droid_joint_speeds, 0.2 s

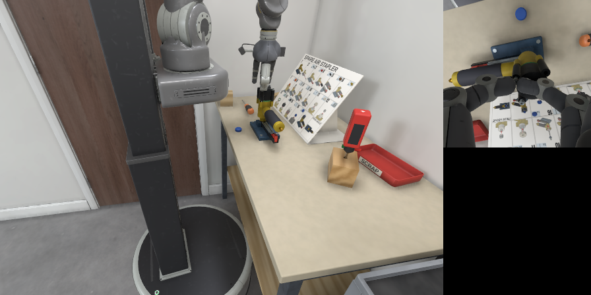R joints -45 11 -27 143 0 35 -67, 357 101 1016, -3 -1 -100, 37 93 -2, 1, tips 0 -14 158, 30 108 170, 0 10 160, -30 107 169. Torso joints 860. Base. Camera -32 -681 1295, 22 81 -54, 96 -28 -1

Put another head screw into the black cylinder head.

[0.02, 0.02, 0.00, -0.02, 0.01, 0.01, -0.04, 1.00, 0.000, 0.000, 0.000, 0.000, 0.000, 0.000, 0.000, 0.000, 0.000, 0.000, 0.000, 0.000, 0.000, 0.000, 0.000, 0.00]
